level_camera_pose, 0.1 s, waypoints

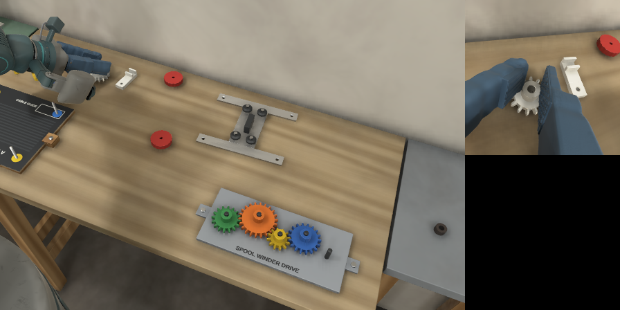R -269 656 771, 64 57 52, 63 0 -78, 18. Camera 685, 3 78 62, 100 -4 0
R433664443564557552563500422018

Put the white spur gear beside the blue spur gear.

R433659443564557551563500422000
